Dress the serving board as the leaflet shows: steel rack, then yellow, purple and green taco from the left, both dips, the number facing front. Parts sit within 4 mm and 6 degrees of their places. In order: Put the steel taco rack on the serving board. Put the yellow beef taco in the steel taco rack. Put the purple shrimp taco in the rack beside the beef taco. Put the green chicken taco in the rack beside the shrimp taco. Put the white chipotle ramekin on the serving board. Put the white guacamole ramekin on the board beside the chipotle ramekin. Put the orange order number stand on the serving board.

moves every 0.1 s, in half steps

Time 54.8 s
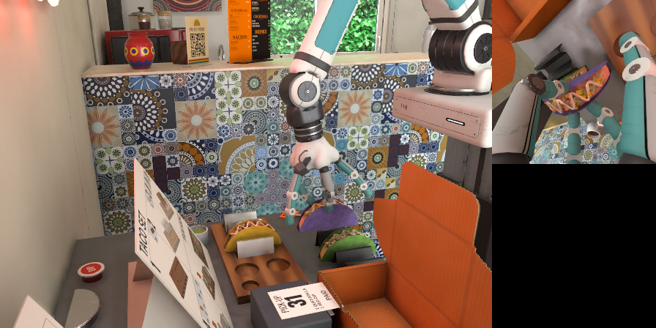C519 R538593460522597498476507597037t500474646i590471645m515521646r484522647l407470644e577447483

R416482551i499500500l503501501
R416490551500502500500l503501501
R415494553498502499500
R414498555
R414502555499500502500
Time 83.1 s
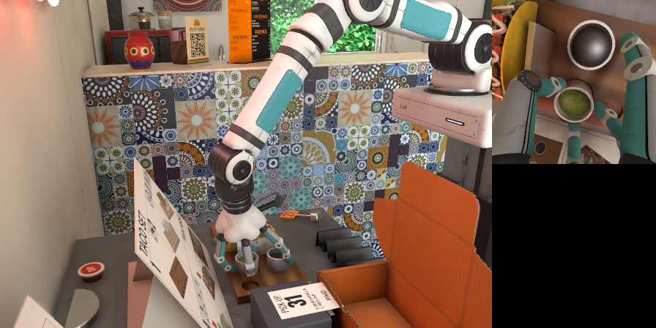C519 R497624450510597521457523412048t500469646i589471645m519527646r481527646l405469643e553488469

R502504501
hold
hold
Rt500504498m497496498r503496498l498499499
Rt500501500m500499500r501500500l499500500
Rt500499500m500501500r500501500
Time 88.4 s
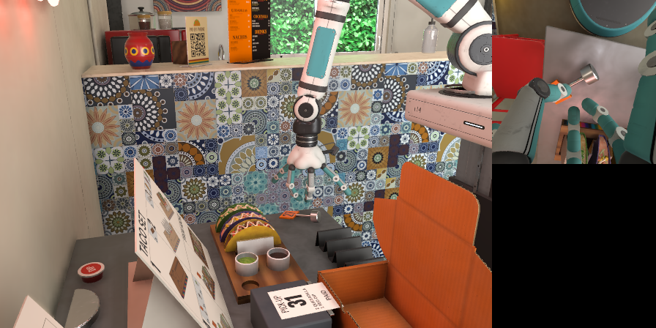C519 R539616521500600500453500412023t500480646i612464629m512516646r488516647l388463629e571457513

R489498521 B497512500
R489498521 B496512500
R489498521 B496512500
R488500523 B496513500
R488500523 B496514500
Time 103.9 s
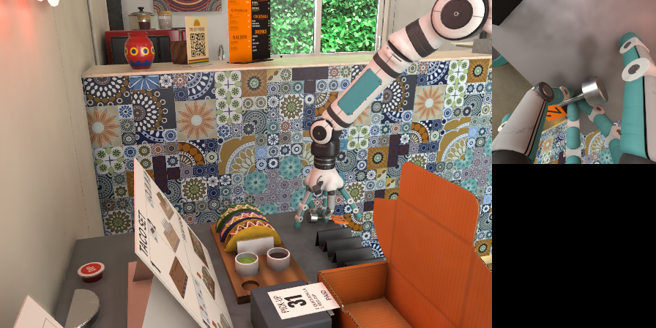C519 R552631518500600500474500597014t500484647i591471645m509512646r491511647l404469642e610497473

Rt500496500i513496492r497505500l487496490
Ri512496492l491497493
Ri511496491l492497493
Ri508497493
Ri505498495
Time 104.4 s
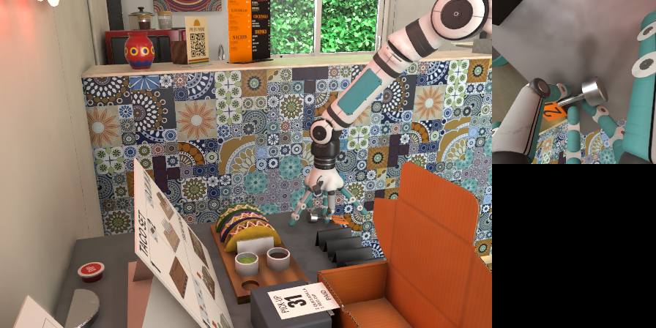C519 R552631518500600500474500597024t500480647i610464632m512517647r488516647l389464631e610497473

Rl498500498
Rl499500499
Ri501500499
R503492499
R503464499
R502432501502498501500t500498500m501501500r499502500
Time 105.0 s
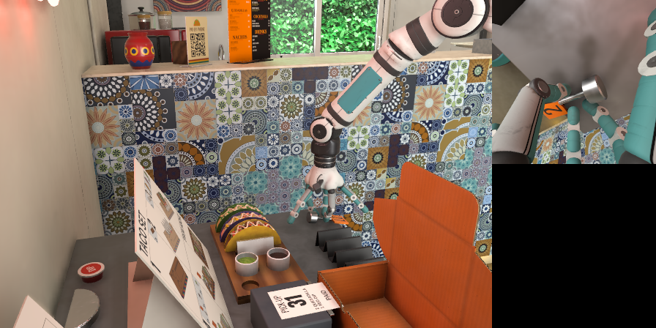C519 R552628518500600500474500597024t500480647i612464629m512517647r488516647l388464629e611495473

R503414511510488504500t500497500m502502500r499503500
R503412525517478506500
R503418544522474509500
R504426559522472509500
R503436570522470509500
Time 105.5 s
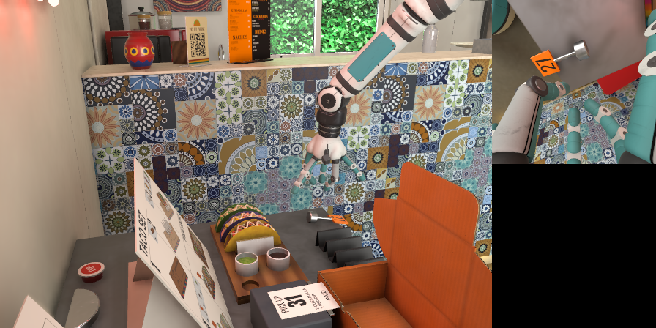C519 R552607527492599514457484589030t500477647i613464629m514518647r487519647l388464629e617477471

R503444575521470511500
R510452579520472513500
R515460582521472515500
R523470585520472517500
R529480582518474516500
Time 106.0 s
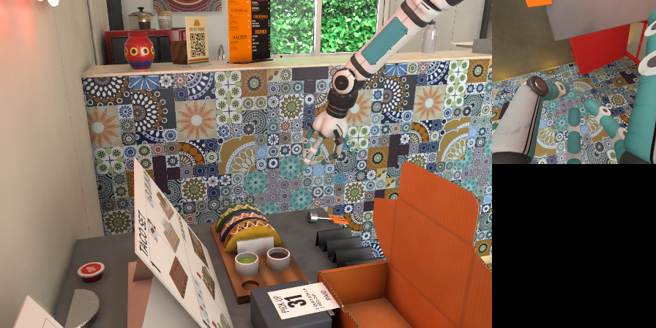C519 R554595549474592528439462569030t500477647i613464629m514519647r487519647l388464629e625472476

R531488571515478514500
R529496556511480512500
R529500548511482512500
R530502547510482511500
R531504545510484511500
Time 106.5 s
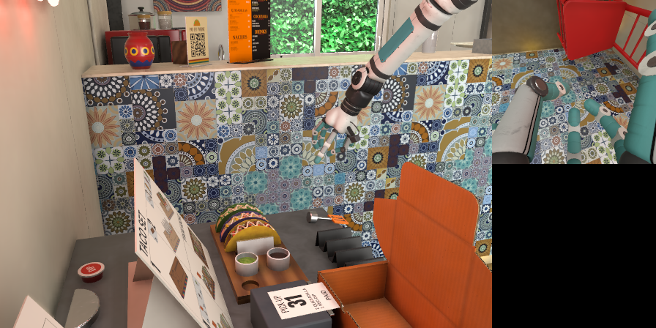C519 R561594566459586532433448553030t500477647i613464629m514519647r487519647l388464629e633474484

R530506542509484512500
R531508541509484512500
R536514541509482512500
R541520544510480514500
R544526539509478515500
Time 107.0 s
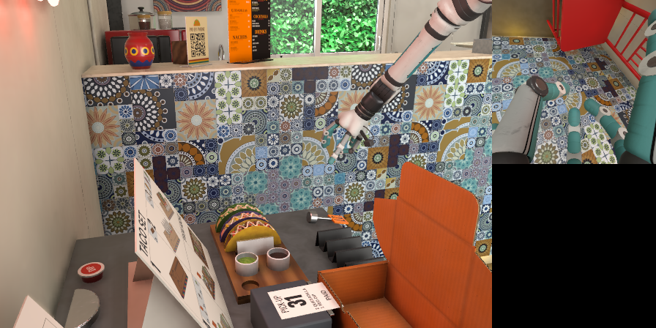C519 R569598578445578530432437538030t500477647i613464629m514519647r487519647l388464629e640481493

R545540511509476520500
R543554480508474521500
R533558450510474522500
R519552432510472522500
R510550419509470524500
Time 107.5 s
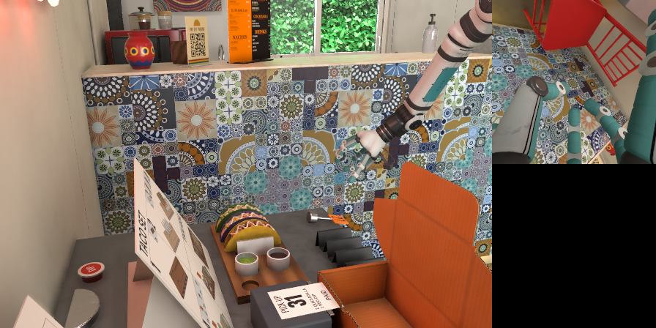C519 R578611571425563520439423517030t500477647i613464629m514519647r487519647l388464629e648491500

R505546416506470525500
R502544414503472525500
R498540412503472525500
R498540412501470524500
R496540412499470525500
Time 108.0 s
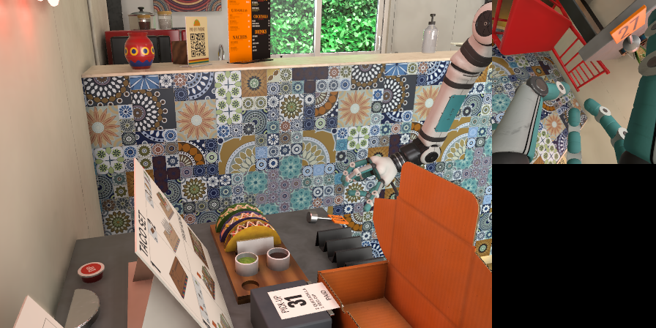C519 R578622548410544500456410500030t500477647i613464629m514519647r487519647l388464629e650504504

R495540414499470525500
R496538412497470524500
R496534420496474521500
R496528431497482517500
R499518457499490509500
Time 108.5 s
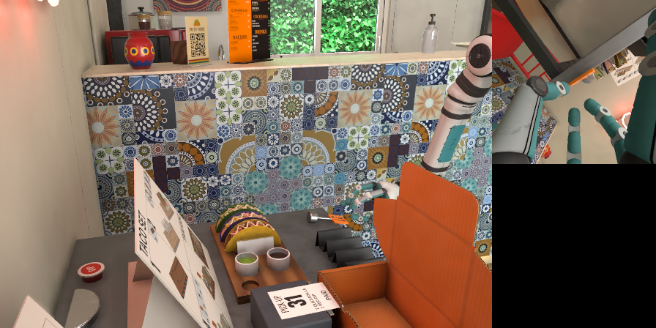C519 R576632526406525477475403494030t500477647i613464629m514519647r487519647l388464629e649522504

hold
hold
R500498500
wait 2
R499498497
hold
R498500499
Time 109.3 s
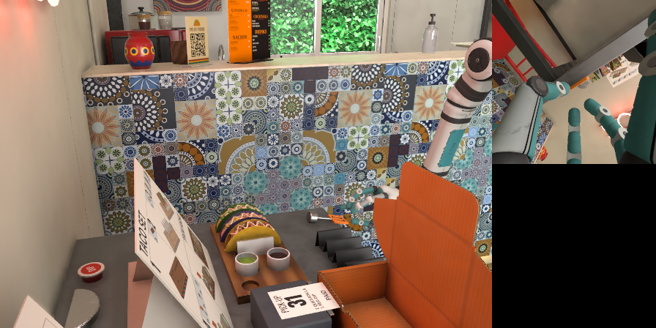C519 R576633524406524476477403494030t500477647i613464629m514519647r487519647l388464629e648523504

hold
hold
hold
R481502493
R461506487
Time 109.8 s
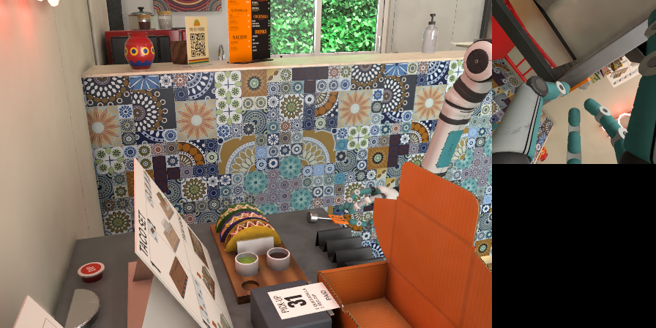C519 R573633523406524476477403494030t500477647i613464629m514519647r487519647l388464629e647523504

R455508486
R462508488500500500500
R479504492
hold
hold
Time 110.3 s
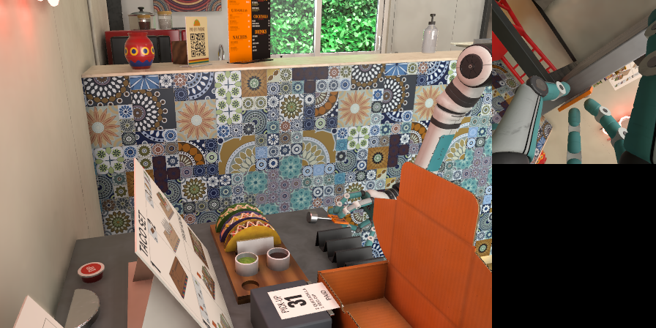C519 R566635521406524475477403494030t500477647i613464629m514519647r487519647l388464629e642526501

Rt500502500m498498500r501498500
Rt500505500m497496500r503495500
Rt500505500m497496500
Rt500505500m496495500r503495500
Rt500505500m496495500r503495500
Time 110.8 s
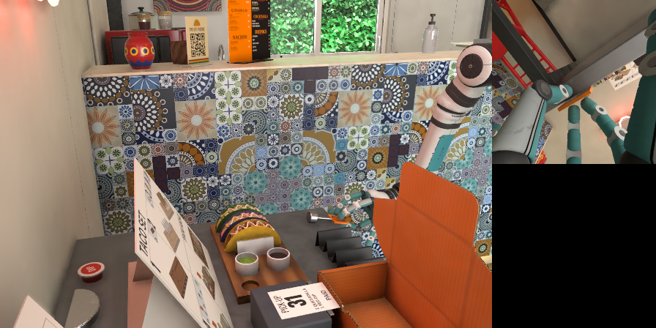C519 R566635521406524476477403494018t500483647i613464629m510514647r490514647l388464629e642526501

Rt500505500m496495500r504495500
Rt500505500m496495499r504495499
Rt500505500m496495499r504495499
Rt500505500m496495499r504495499
Rt500503498m498497498r502497498
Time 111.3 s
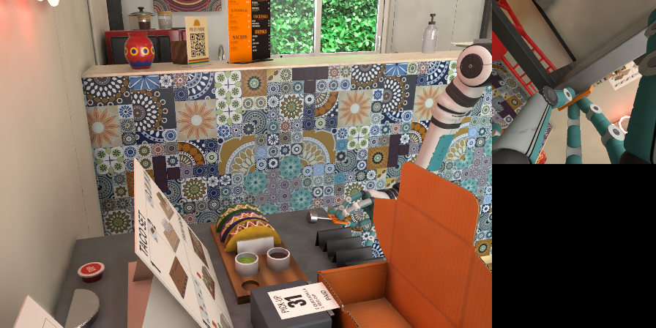C519 R567635521406524476477403494007t500489648i613464629m507509648r493509648l388464629e642526501

Rt500508494i498501502m495493494r505493494l504501503
Rt500514490i495501504m492489491r508489491l506502505
Rt500515490i494502505m491488491r509488491l506502505
Ri494502505m492489492l506502505
Ri494502505l506502505
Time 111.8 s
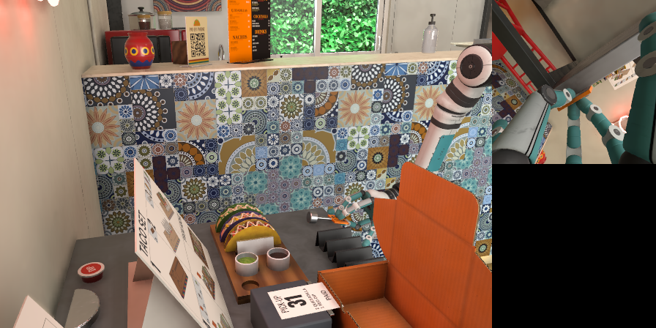C519 R566635521406524475477403494005t500489646i606466634m506508647r494508647l395466636e642526501

Ri494502504l506502504
Ri494502504l506502504
R501496498i494502504l507502504
R501484498i494502504l507502504
R501470498i494502504r508489492l507502504
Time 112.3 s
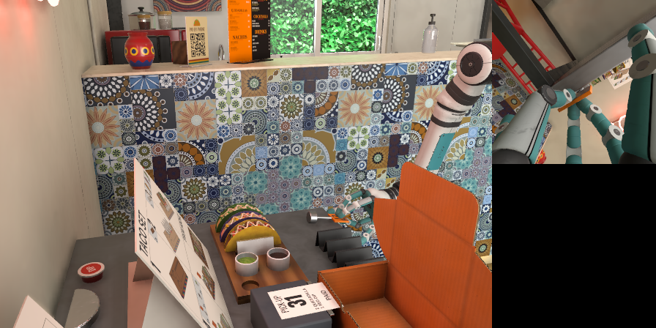C519 R566633521406524476477403494004t500490646i597469641m506508647r494508646l405469642e642525501

R499454497i494502503l506502503
R498444492499500497500t500513493i494502503m492489492l505502503
R487432475504500486500t500512493i495502503r508489492
R476424459507498474500
R470418446508498468500
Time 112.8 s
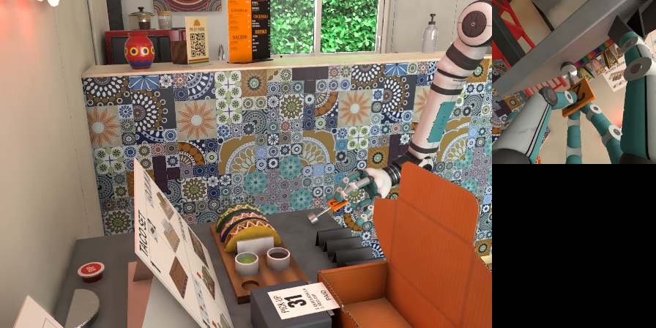C519 R563617515410537477464407491003t500493644i590471645m506509647r494508647l411471645e638502499

R470418442509500463500t500509495m491488491r509488491
R467418439510500461500
R462422436509498463500
R457430433509498463500
R452436430510500461500t500508495m490487490r510487490
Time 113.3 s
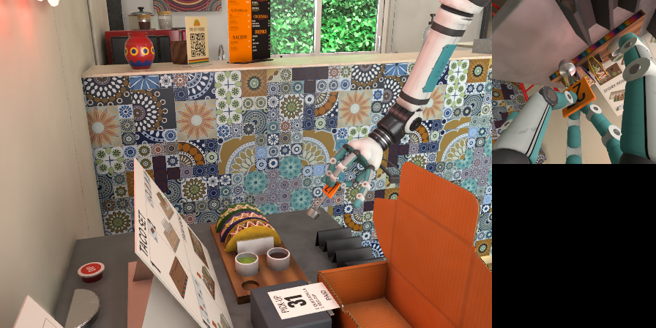C519 R553598498429567481435426483003t500493644i589471645m506509647r494509647l411471645e631468478

R450446429511500464500
R450456429508498468500
R455466436507500469500
R458472446505500473500t500507496
R461478452505500477500
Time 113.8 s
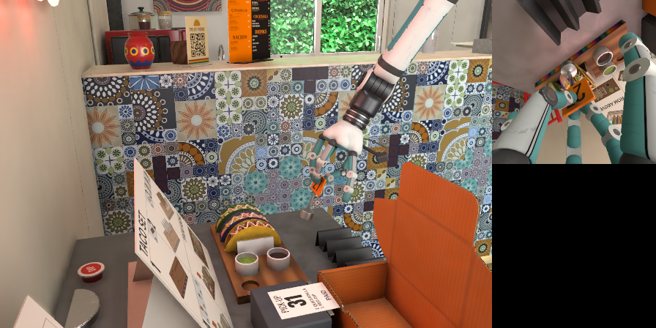C519 R541589482451586487417449478002t500493644i589471645m506508647r494508647l411471645e626455457

R463482453505500477500
R462484451505500477500
R461484450506500475500
R459486449506500475500
R453488440508500472500
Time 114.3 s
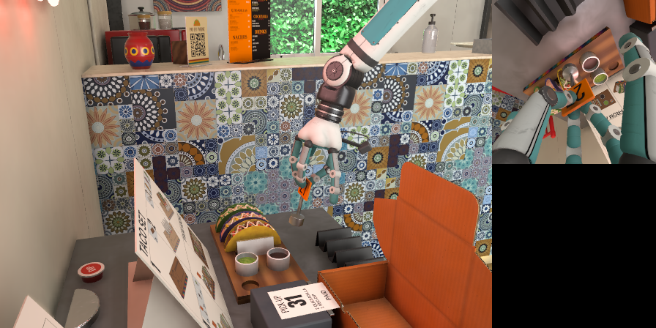C519 R530586468471595492408470476002t500492645i589471645m506508646r494508647l411471645e619456447

R442488431508502468500m489488490r511488490
R437492428511502464500
R435498427511500464500
R433508426507500474500
R429516425503502488500
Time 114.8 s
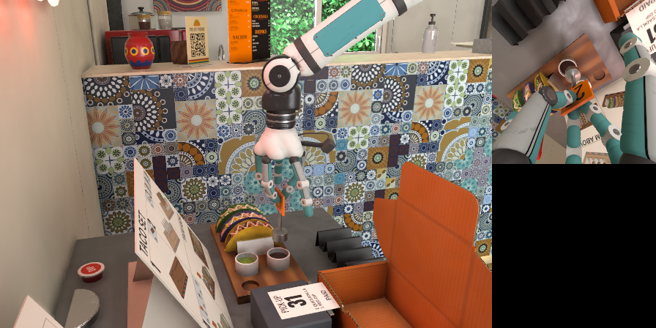C519 R513586449499600500403499475002t500492645i589471645m506508646r494508646l411471645e604472435

R428526427
R428536430500500500500
R446544447t500507496r511488489
R467548470
R486532489t500509495m492490492r508490492
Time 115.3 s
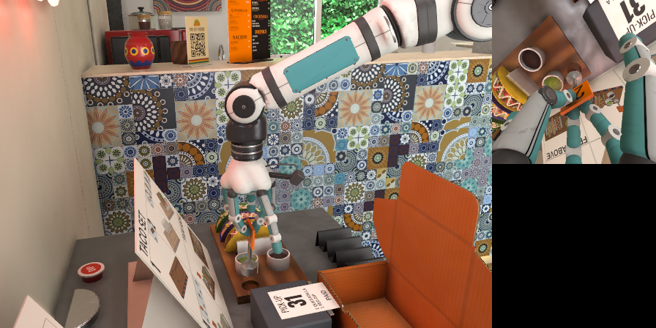C519 R499598435501600500403501475002t500491645i589471645m506507646r494507646l411471645e594496428

R498512496
Rt500509495m492490492r508490492
hold
Rt500508495
hold
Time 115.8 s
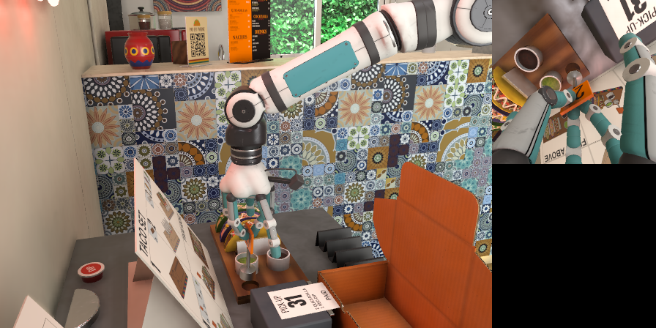C519 R498598435500600500403500475002t500491645i589471645m506507646r494507646l411471645e593497428

R503496502
R505496503m491489491r509489491
hold
hold
hold
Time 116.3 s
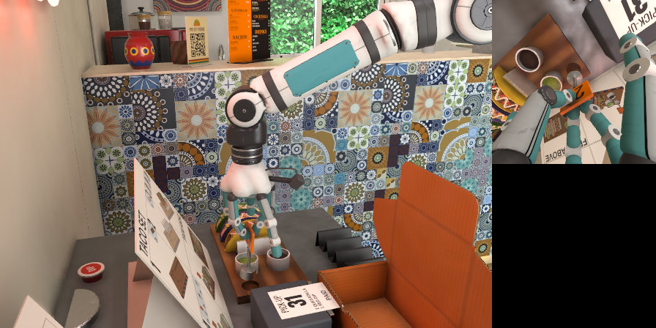C519 R499598435500600500403500475002t500491645i589471645m506507646r494507646l411471645e593497428

R506512501
R508528503498498499500
R508536503
R504532500
R504520500
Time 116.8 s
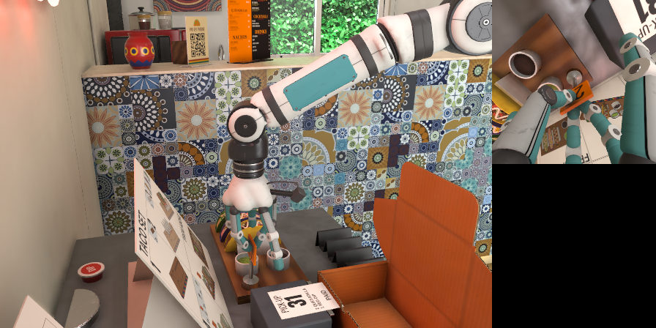C519 R500606435501600499403500475002t500491645i589471645m506507646r494507646l411471645e592501428

R503504499
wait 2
Rt500504498m495494496r505494496
Rt500499500m500499500r500499500
Rm500501500r500501500
Rm500501500
Rt500500499m500501499r500501499
Rt500499499m501501499r500501499
Rt500498500r499501500
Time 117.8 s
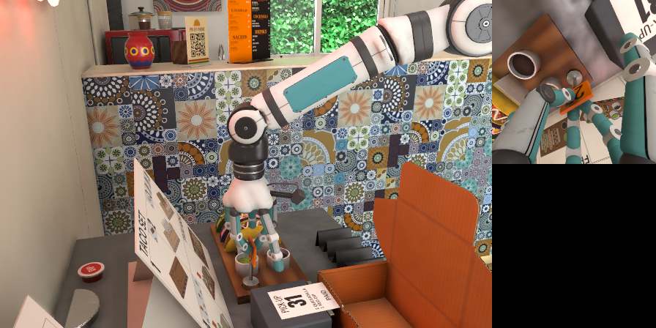C519 R500606435501600499403500475007t500488645i589471645m507509646r493509646l411471645e592502428

Rr499501500
R502486501t500496501i508497496m502504500r498504500l492497496
R502462501i513495492l487496492
R509444501t500497501i513496492m502504501r498504501l487496492
R520444498t500495501i512496491m504505501r497505501l488496491
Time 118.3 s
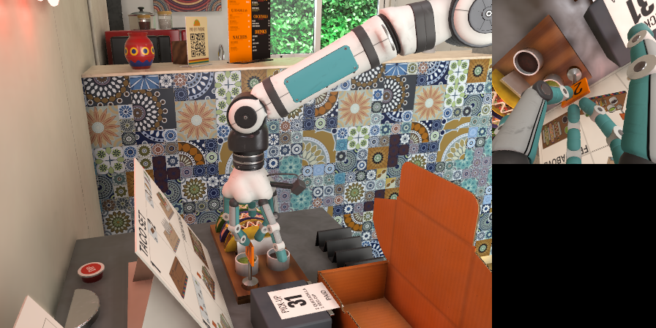C519 R500600435500600499403500475016t500484646i600467639m509513646r490513646l400468639e593496428

R530452497t500492500i511497492m505507500r495507500l490496492
R537456497t500489500i508497493m506509500r494509500l492497493
R540458499t500489500i505498496m507510500r493510500l494498495
R543460499t500491500m506508500r494508500
R546464498i503499497
